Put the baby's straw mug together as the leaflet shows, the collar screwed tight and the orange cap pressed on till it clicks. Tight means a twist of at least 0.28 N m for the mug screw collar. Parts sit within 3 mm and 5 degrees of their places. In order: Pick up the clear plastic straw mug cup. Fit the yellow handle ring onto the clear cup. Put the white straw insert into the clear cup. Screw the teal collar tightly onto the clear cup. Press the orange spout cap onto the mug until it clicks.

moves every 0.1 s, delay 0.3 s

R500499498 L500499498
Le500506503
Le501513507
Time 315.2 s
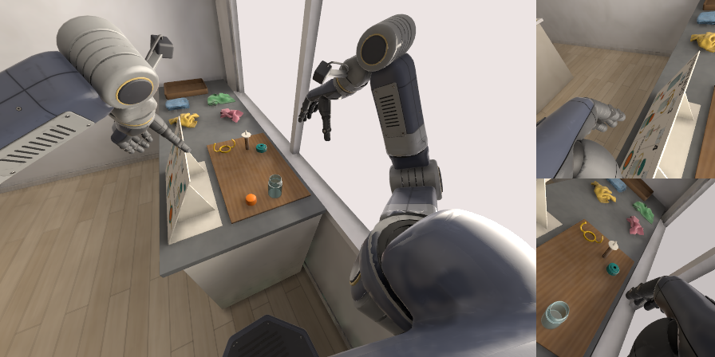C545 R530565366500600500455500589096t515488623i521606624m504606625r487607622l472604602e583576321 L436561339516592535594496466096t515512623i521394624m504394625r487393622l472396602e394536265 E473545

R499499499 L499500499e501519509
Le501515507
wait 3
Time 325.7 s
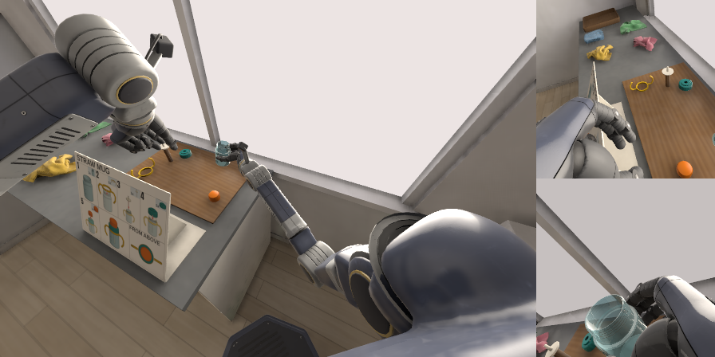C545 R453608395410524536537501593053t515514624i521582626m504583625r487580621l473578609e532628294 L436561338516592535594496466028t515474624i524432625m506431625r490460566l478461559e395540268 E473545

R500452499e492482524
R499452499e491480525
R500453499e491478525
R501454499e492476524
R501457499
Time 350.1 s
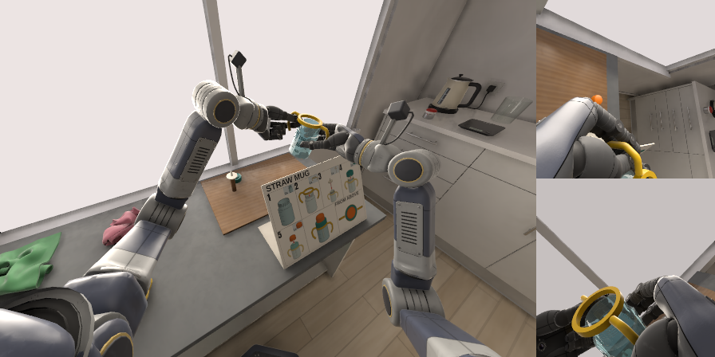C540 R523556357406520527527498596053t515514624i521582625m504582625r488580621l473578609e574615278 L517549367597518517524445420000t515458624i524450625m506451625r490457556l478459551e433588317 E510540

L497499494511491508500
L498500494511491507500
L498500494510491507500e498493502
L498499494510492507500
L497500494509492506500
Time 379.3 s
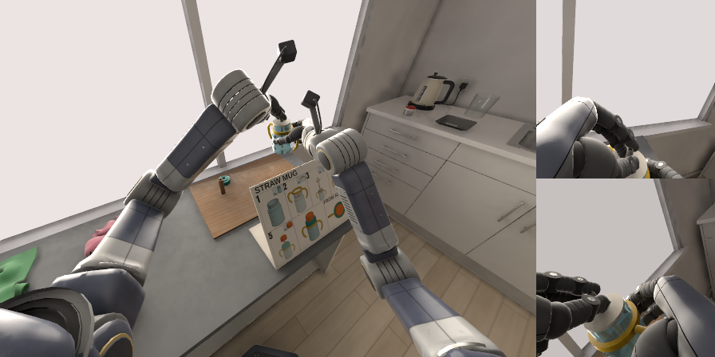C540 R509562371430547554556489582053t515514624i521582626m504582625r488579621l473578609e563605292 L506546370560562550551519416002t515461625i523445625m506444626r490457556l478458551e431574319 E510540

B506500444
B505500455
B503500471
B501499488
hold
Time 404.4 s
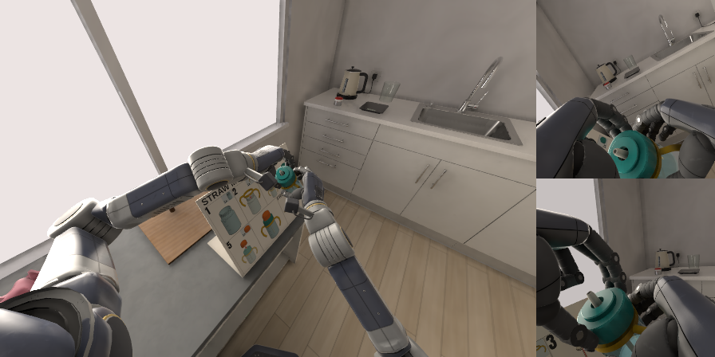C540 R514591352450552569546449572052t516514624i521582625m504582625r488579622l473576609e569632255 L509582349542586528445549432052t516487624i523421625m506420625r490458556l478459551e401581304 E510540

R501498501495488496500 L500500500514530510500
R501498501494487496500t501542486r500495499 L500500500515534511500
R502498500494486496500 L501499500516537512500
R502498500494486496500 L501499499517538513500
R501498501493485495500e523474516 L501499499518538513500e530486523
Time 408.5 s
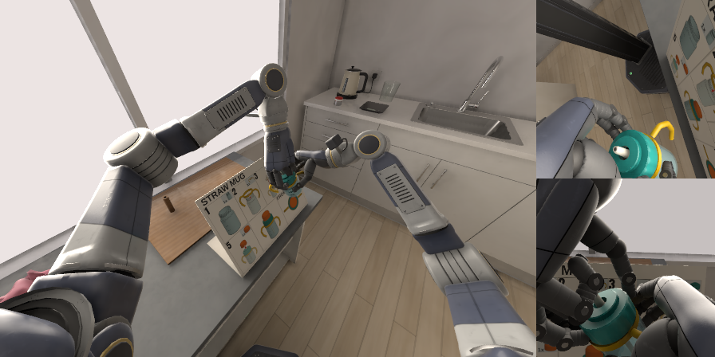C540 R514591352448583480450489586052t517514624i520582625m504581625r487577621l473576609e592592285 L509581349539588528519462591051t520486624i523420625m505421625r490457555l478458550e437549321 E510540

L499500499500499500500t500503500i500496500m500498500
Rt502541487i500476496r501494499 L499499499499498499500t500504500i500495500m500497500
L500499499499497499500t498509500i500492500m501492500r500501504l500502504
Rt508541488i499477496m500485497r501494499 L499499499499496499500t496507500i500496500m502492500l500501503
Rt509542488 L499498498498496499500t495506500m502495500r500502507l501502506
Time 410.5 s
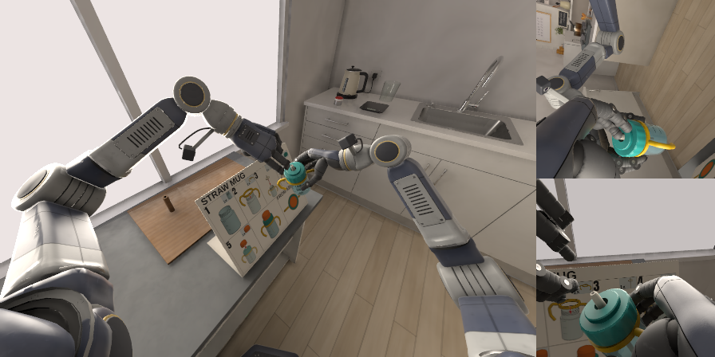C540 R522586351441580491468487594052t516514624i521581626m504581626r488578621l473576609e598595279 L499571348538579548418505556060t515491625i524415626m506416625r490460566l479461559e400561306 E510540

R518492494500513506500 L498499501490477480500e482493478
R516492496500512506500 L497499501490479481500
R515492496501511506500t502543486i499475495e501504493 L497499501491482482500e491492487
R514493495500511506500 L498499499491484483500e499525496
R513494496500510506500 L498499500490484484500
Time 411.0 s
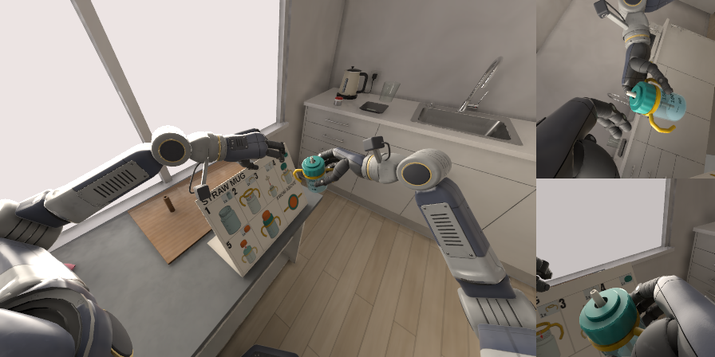C540 R533581349433573514502483598052t517514624i521582626m504581626r488578621l473576609e603601268 L497571350541573555413549499062t515492625i524415626m506415625r490460566l478461560e386567291 E510540

R515493496500511507500 L497498502488480481500
R520491495500515509500 L495498504485476476500
R523489494500516511500 L492498505482473472500
R523489493500516512500 L491499505480472471500
R521491493500514511500 L491499505479473471500e544537514
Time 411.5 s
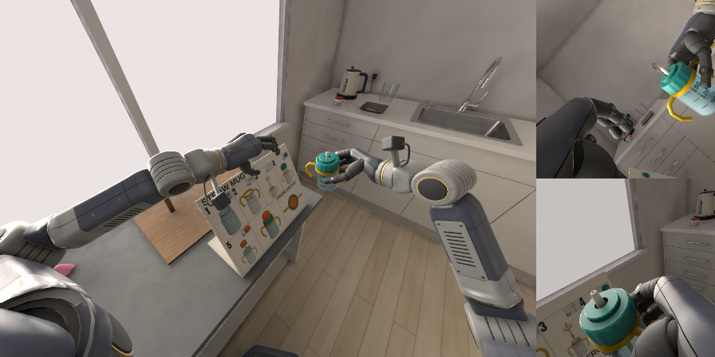C540 R541578348429564529525484596052t516514624i521582626m504581626r488578621l473576609e604606262 L496571351546569555440570462062t515492625i524415626m506415625r490460566l478461560e387582289 E510540

R517492495500512509500 L491500505478474472500e539520518
R511495497500508507500 L490501506477475472500e536508521
R505497498500504504500 L488501507476476472500e533500523
R502498499 L488502507476477473500e528493523
R500498499 L488502506477479476500e521487522
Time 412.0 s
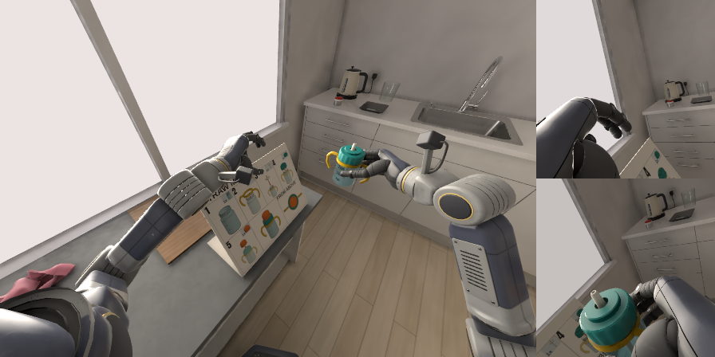C540 R553572346429550549553492584052t516514624i521582626m504581626r488578621l473576609e602611257 L491570354555563555509561421062t515492625i524415626m506415625r490460566l478461560e409609294 E510540

L490501504481483481500e516488518
L493500503487489487500e512492511
L496499501493494493500
L498500500497498497500
L499500499
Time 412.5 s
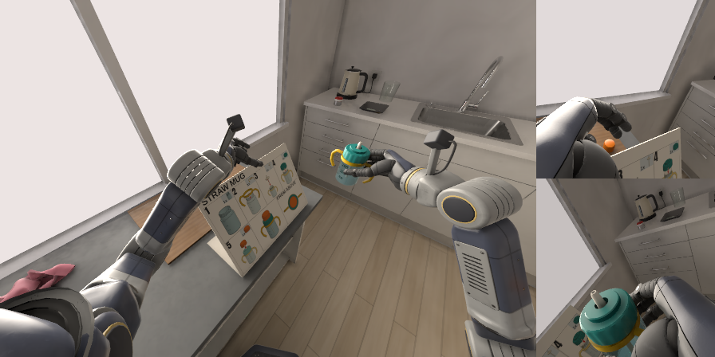C540 R554571346429547552556494582052t516514624i521582626m504581626r488578621l473576609e601611256 L485571358562558553560509420062t515492625i524415626m506415625r490460566l478461560e422606304 E510540

hold
hold
R500499498501501500500
hold
R499499499500500500500t502542486r500497500 B501498501
B502495504
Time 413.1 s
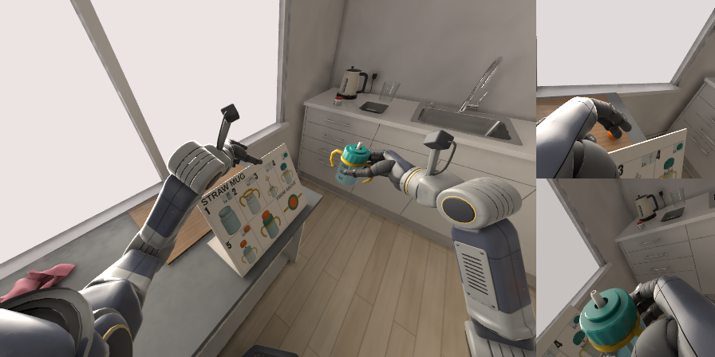C540 R554571346429547552556494582052t516514624i521582626m504581626r488578621l473576609e601612256 L484571359563557552564500423062t515492625i524415626m506415625r490460566l478461560e424605305 E510540

B502492508
R502500499 B503488511
B505484513
B507481516
B508478519
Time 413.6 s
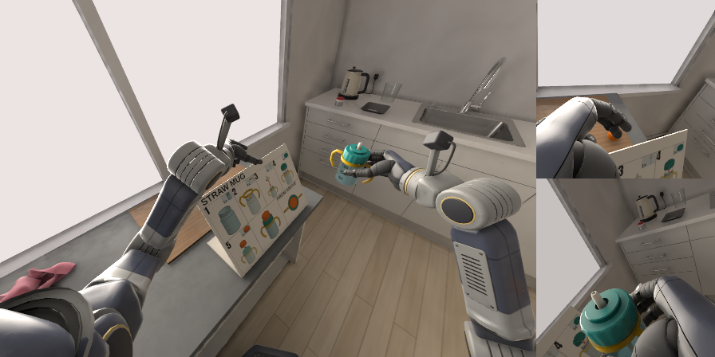C540 R554571346429547553557494582052t515514624i521581626m504581626r487579622l473576609e602612256 L484571359563557552564500423062t515492625i524415626m506415625r490460566l478461560e425605305 E510540

B509475522
B510472525
B511469528
B512466530
B513463533
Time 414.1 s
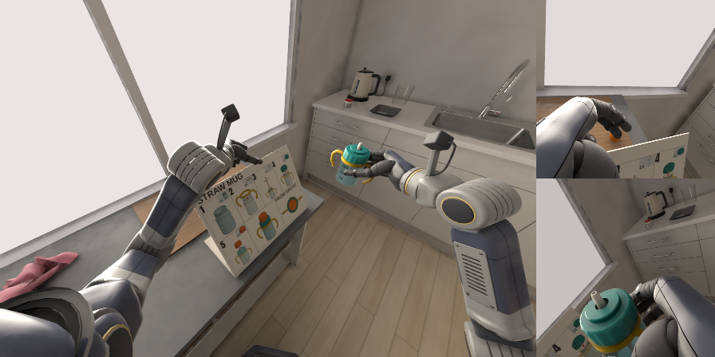C540 R555571346429547553557494582052t515514624i521581626m504581626r487579622l473576609e601612256 L484571359563557552564500423062t515492625i524415626m506415625r490460566l478461560e424605305 E510540

B514460535
B515457538
B517454540
B518452543
B519449545
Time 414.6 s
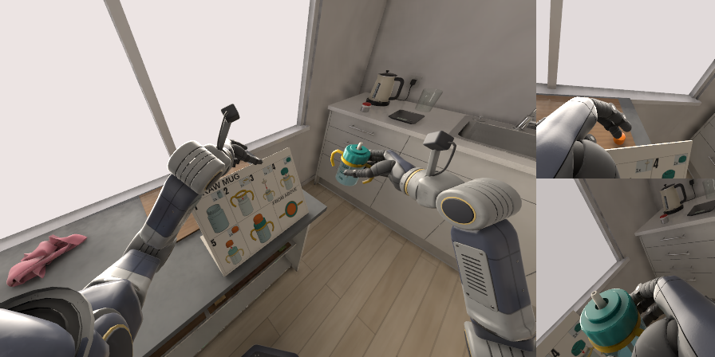C540 R555571346429547553557494582052t515514624i521581626m504581626r487579622l473576609e601612256 L484571359563557552564500423062t515492625i524415626m506415625r490460566l478461560e424605306 E510540

B519447547
B520445549
B521443550
B522441552
B523439554
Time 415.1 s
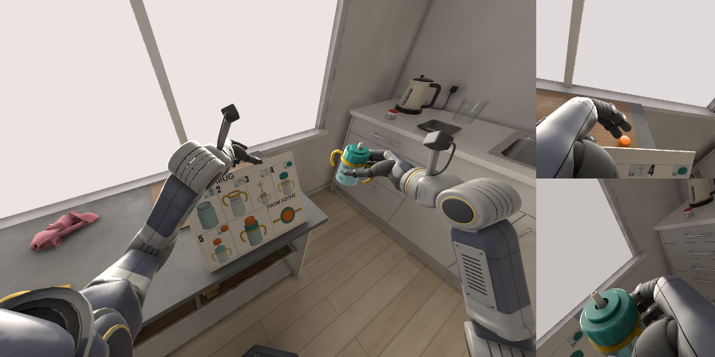C540 R555571346429547553557494582052t515514624i521581626m504581626r487579622l473576609e601612256 L484571359563557552564500423062t515492625i524415626m506415625r490460566l478461560e424605306 E510540

B524437556
B525436557
B525435558
B525434559
R499499499 B526433560
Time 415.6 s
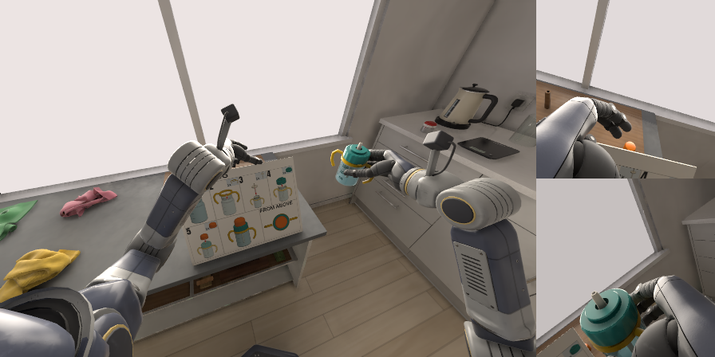C540 R555571346429547553557494582052t515514624i521581626m504581626r487579622l473576609e601612256 L484571359563557552564500423062t515492625i524415626m506415625r490460566l478461560e424606306 E510540

B527432561
B527431561
B527430562
B527429563
B527429563
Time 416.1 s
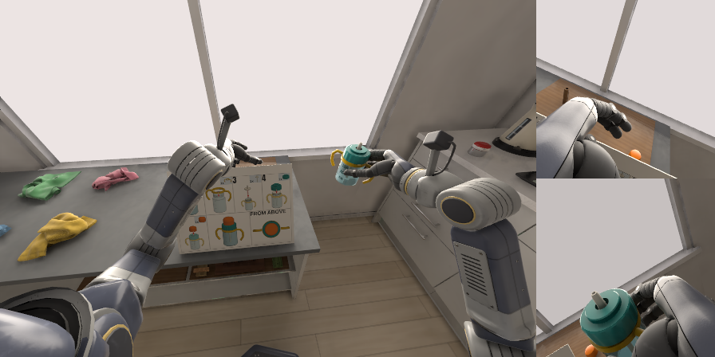C540 R554571346429547553557494582052t515514624i521581626m504581626r487579622l473576609e601612257 L484571359563557552564500423062t515492625i524415626m506415625r490460566l478461560e424606306 E510540

B527430562
B527430562
B527430563
B527430563
B527431562
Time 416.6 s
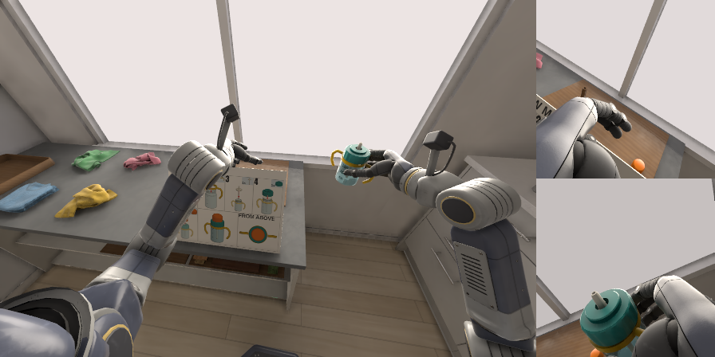C540 R554571346429547553557494582052t515514624i521581626m504581626r487579622l473576609e601612257 L484571359563557552564500423062t515492625i524415626m506415625r490460566l478461560e424606306 E510540

B526432561
B526433560
B526433559
B525434558
B524436557
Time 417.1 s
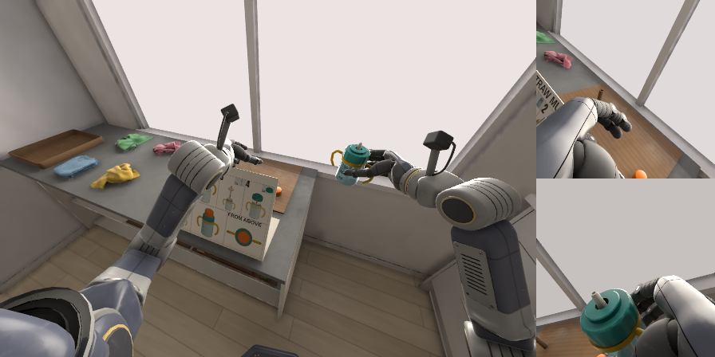C540 R554571346429547553557494582052t515514624i521581626m504581626r487579622l473576609e601612256 L484571359563557552564500423062t515492625i524415626m506415625r490460566l478461560e424605306 E510540

B524438555
B523439554
B522441553
B521443551
B521445549
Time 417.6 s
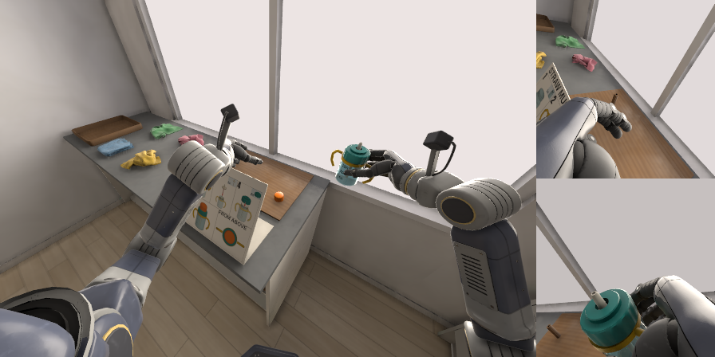C540 R554571346429547553557494582052t515514624i521581626m504581626r487579622l473576609e601612257 L484571359563557552564500423062t515492625i524415626m506415625r490460566l478461560e424605306 E510540

B520447547
B519449545
B517452542
B516454540
B515457538
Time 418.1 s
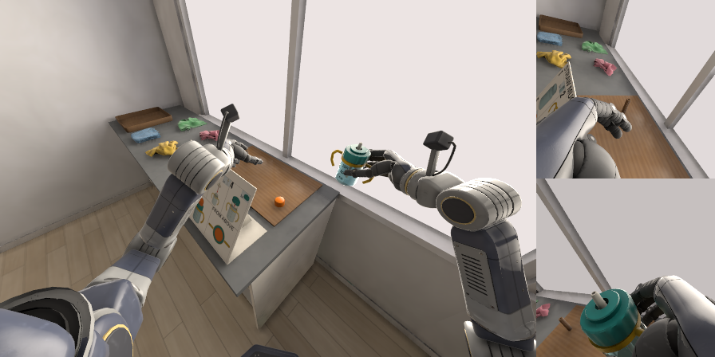C540 R554571346429547553557494582052t515514624i521581626m504581626r487579622l473576609e601612256 L484571359563557552564500423062t515492625i524415626m506415625r490460566l478461560e424605306 E510540

B515460536
Rt504542486i499475495m501486496r501496500 B514463533
B512465531
B511468528
B510471525
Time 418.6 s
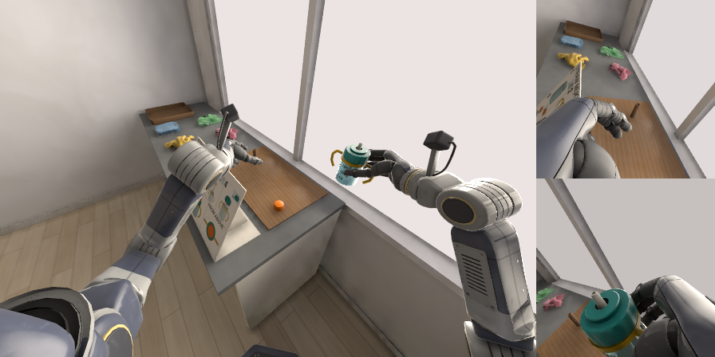C540 R554571346429547553557494582052t515514624i521581626m504581626r487579622l473576609e601612256 L484571359563557552564500423062t515492625i524415626m506415625r490460566l478461560e424605306 E510540

B509475522
B507478519
B506481517
B505485514
B504488510
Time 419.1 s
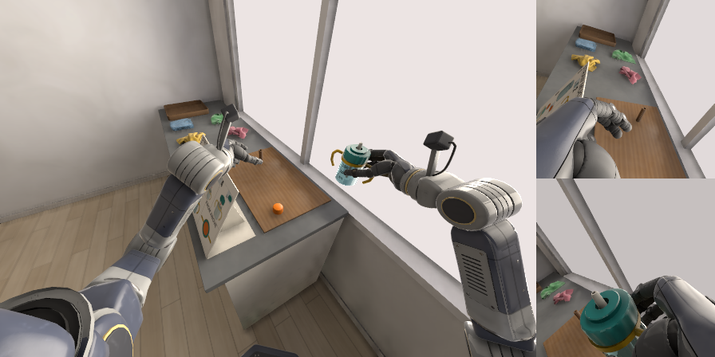C540 R554571346429547553557494582052t515514624i521582626m505581625r488579622l473576609e601612256 L484571359563557552564500423062t515492625i524415626m506415625r490460566l478461560e424605306 E510540

B503491507
B502495505
hold
hold
hold
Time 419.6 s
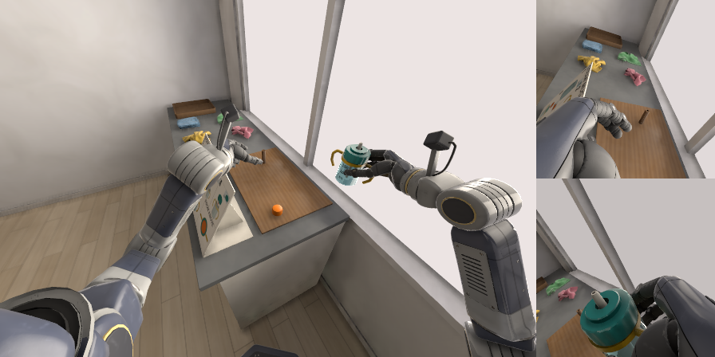C540 R554571346429547553557494582052t515514624i521582626m505581625r488579622l473576609e601612256 L484571359563557552564500423062t515492625i524415626m506415625r490460566l478461560e424605305 E510540

hold
hold
hold
R500500499 L500501499
R499502499e500503501 L499503499e500504500
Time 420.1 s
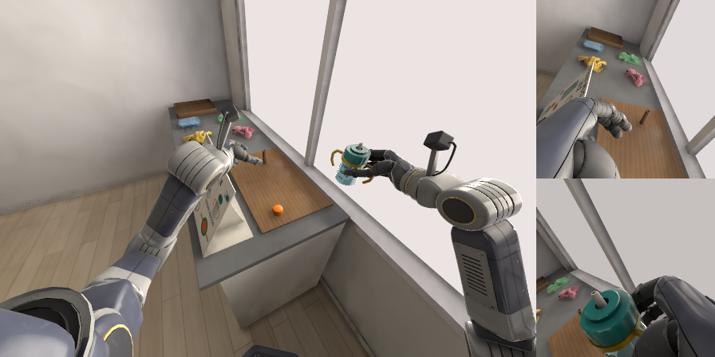C540 R554571346429547553557494582052t515514624i521582626m505581625r488579622l473576609e601612256 L484571359563557552564500423062t515492625i524415626m506415625r490460566l478461560e424605306 E510540

R499503498e500504501 L499503498e500504500
hold
R500499499 L500499499
hold
hold
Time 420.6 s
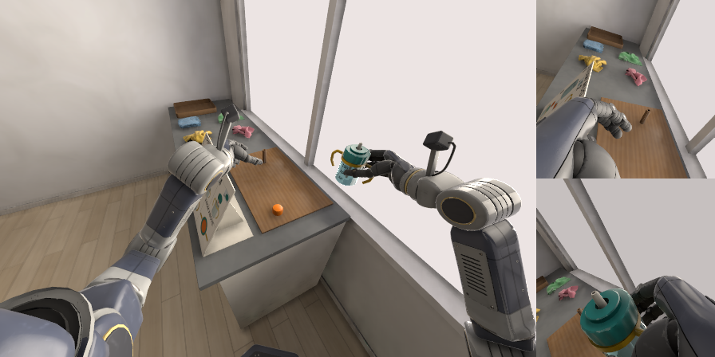C540 R554571346429547553557494582052t515514624i521582626m505581625r488579622l473576609e601612256 L484571359563557552564500423062t515492625i524415626m506415625r490460566l478461560e424606305 E510540

R498505500 L506502500
R497513501500500499500 L514505501499499501500
R496522502501499498500 L526510503498498502500
R495531504501499497500 L536514504498497502500
R494538505500499497500e482522483 L540522505498497502500e525498508
R493541505500499497500e480521481 L538529504497496503500e523501504
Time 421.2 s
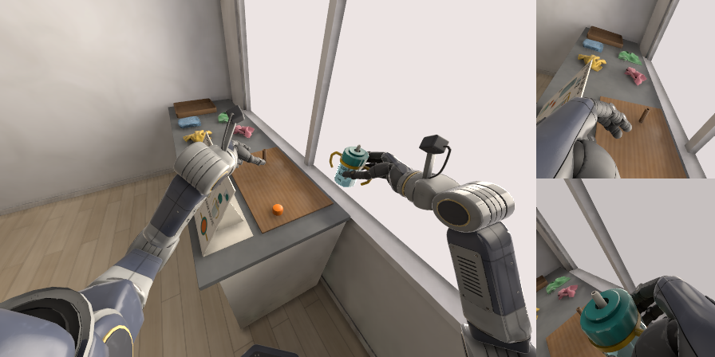C540 R554574347429547553557494582052t515514624i521582626m505581625r488579622l473576609e600614255 L487572359562558552564500423062t515492625i524415626m506415625r490460566l478461560e426605306 E510540

R492542506501499496500e478521480 L530537502497496504500e519507498
R492543506501499496500e477519481 L520543500497496504500e511514492
R491543506501499497500e477516482 L506547499497496503500e501520485
R492542506501499497500 L495549498497496502500e492523480
R492539505500499496500 L484549498497496502500e485524475
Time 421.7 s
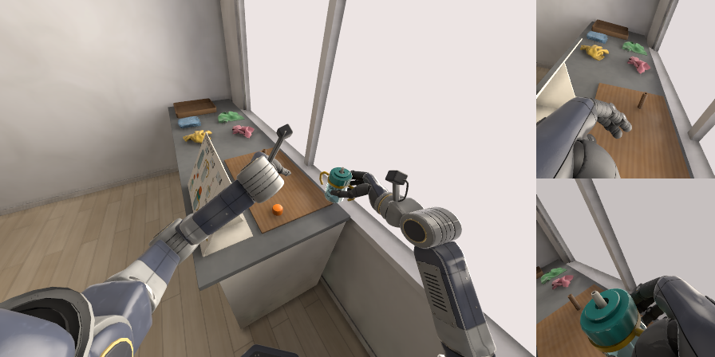C540 R551595350431551551554489583052t515514624i521582626m505581625r488579622l473576609e589626245 L506587362556564553569500428062t515492625i524415626m506415625r490460566l478461560e439606309 E510540

R493536504500499497500 L478547498497497503500e482524472
R495527503500499498500 L479544499498498502500e483522471
R497518502500500498500 L483541501499498502500e486518473
R498509501 L491538505499498501500e492513480
L499536508e498508487
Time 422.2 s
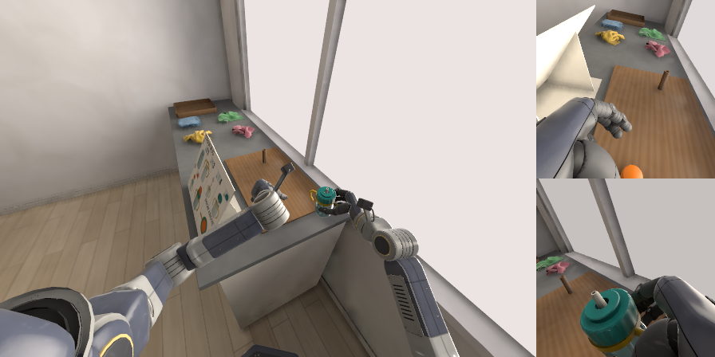C540 R547618353433554550551485585052t515514624i521582626m505581625r488579622l473576609e578633237 L503614362548570553574500433062t515492625i524415626m506415625r490460566l478461560e434618298 E510540

L505532509e502505494
L507526509e504502499
L506519507
L504512504
L501505501
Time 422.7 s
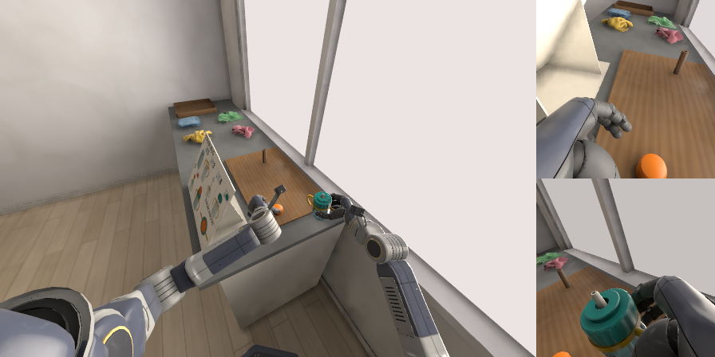C540 R546623354434556550551484585052t515514624i521582626m505581625r488579622l473576609e576633236 L500634365546571553576500435062t515492625i524415626m506415625r490460566l478461560e431624288 E510540

hold
hold
hold
hold
R499499499 L500499500
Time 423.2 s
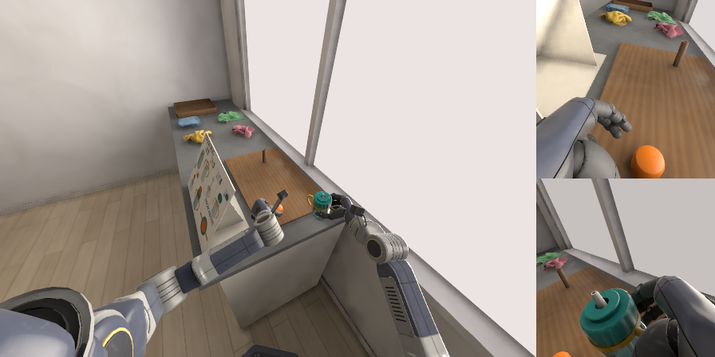C540 R546623354434556550551485585052t515514624i521582626m505581625r488579622l473576609e576633236 L502641367546571553576500435062t515492625i524415626m506415625r490460566l478461560e432625288 E510540

hold
R499499499
L499499499
hold
L500500500t500496500i500504500m500504500
L502503502t500497500i500501500m500502500r500500499l501500499
L504506504t500492500i500503500m500504500r500500498l501499498
L507510507t500499500i500501500m500501500r499500500l500499500
L509513509500500501500t500495500i500504500m500503500r500500499l500500499
L509513509t500501500i500501500m500500501r500500501l500500501
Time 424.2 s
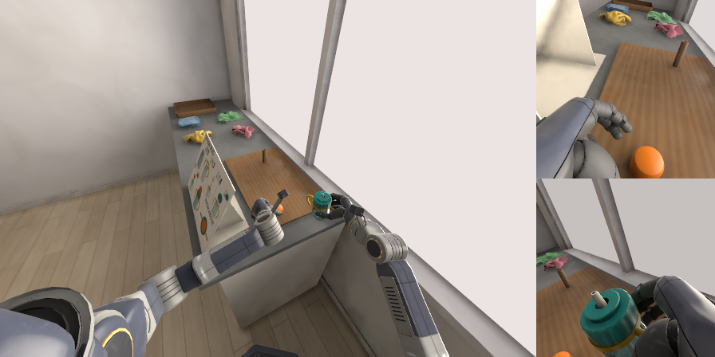C540 R546623354434556550551485585052t515514624i521582626m505581625r488579622l473576609e576633236 L502641368546571553576500435057t515490625i524417626m506417625r490460566l479461560e432625288 E510540

L507511508t500501500m500500501
L505506505m500499500
L502503501t500496500i500504500m500505500
L500502500t500488500i500512500m500513500
Li500512500
